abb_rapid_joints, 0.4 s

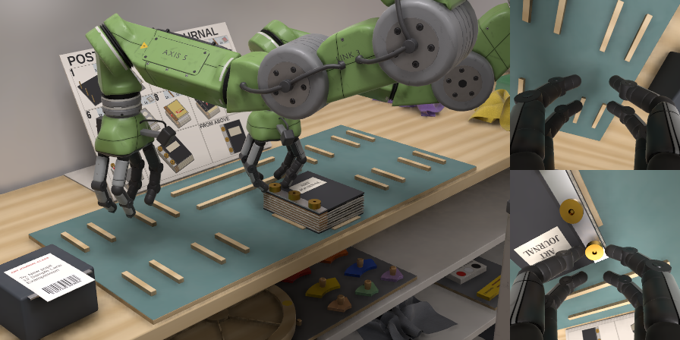R joints -35 5 22 76 131 124 106, 460 38 66, 11 -5 -99, 42 91 0, 25, tips 18 -20 146, 18 20 146, -18 18 145, -18 -18 145. L joints 18 -16 71 43 42 -121 -48, 481 330 109, 0 0 -100, -32 95 0, 32, tips 18 24 147, 18 -24 146, -18 -24 147, -18 24 146. Torso joints 776. Base. Camera -495 939 626, 69 -62 -38, -67 -74 -2
T_ROB_R: MoveAbsJ [-35.2,5.1,22.1,76.1,130.8,123.9,105.7], vmax, fine, tool0;
T_ROB_R: g_MoveTo 24.6;
T_ROB_R: Set_thumb [18.2,-20.4,146.2];
T_ROB_R: Set_index [18.4,20.2,146.2];
T_ROB_R: Set_middle [-18.4,18.0,145.1];
T_ROB_R: Set_ring [-18.4,-17.8,145.2];
T_ROB_L: MoveAbsJ [18.3,-15.9,70.8,43.5,41.9,-121.4,-47.7], vmax, fine, tool0;
T_ROB_L: g_MoveTo 32.5;
T_ROB_L: Set_thumb [18.5,24.1,146.7];
T_ROB_L: Set_index [18.4,-24.4,146.2];
T_ROB_L: Set_middle [-18.4,-23.8,146.7];
T_ROB_L: Set_ring [-18.4,23.8,146.4];
Set_torso [775.9];
Set_base [0.0,0.0,0.0];

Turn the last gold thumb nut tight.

T_ROB_R: MoveAbsJ [-35.4,4.9,22.6,76.4,130.0,124.8,106.0], vmax, fine, tool0;
T_ROB_R: g_MoveTo 41.3;
T_ROB_R: Set_thumb [18.4,-32.8,146.5];
T_ROB_R: Set_index [18.4,30.3,146.1];
T_ROB_R: Set_middle [-18.4,30.3,145.8];
T_ROB_R: Set_ring [-18.4,-30.2,146.1];
T_ROB_L: Set_thumb [18.5,23.3,146.6];
T_ROB_L: Set_index [18.4,-25.0,147.0];
T_ROB_L: Set_middle [-18.4,-23.5,146.8];
T_ROB_L: Set_ring [-18.4,23.1,146.3];
Set_base [0.0,-0.1,0.0];
